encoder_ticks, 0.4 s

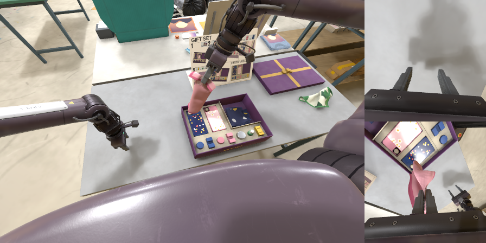R joints 123 53 -120 102 -67 34 88, 493 -201 310, -2 37 -93, -81 54 23, 4. L joints 90 40 -123 102 -58 -7 60, 428 192 47, 0 0 -100, -100 0 0, 55. Torso joints 817. Base. Head -14 60. Camera 121 -17 691, 48 -12 -87, -24 -97 0
3452,2654,686,3208,1291,2429,3045,4,3072,2499,646,3209,1393,1972,2734,55,817,0,0,2048,1888,2731

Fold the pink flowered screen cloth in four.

3444,2483,690,3160,1295,2412,3011,0,3072,2499,646,3210,1393,1972,2734,55,818,0,0,2048,1887,2731
